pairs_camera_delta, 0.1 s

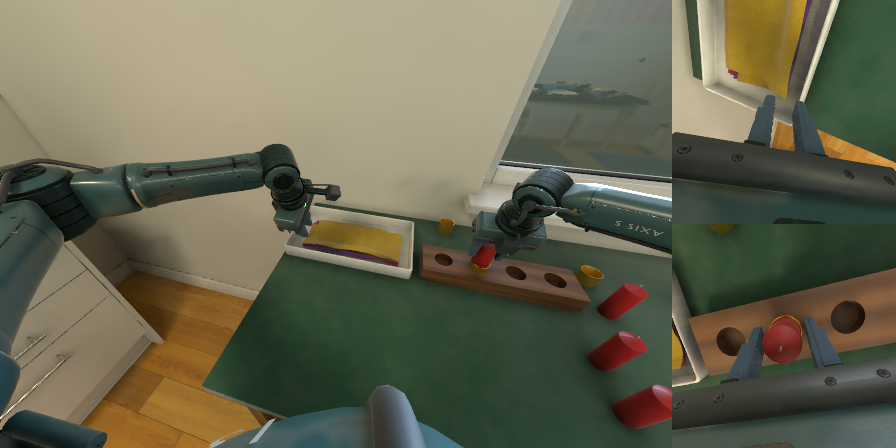R 346 66 556, 9 55 83, 96 17 -21, 45. L -74 8 587, 11 50 86, -25 85 -46, 21. Base. Camera 481, 0 -78 -62

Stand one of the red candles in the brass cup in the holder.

R: position x=+0 y=+0 z=+0 rotation rx=+0.2 ry=+0.0 rz=+0.0 grip=+3 | L: position x=+0 y=+0 z=+0 | base forward=+0 left=+0 turn_left=+0.0
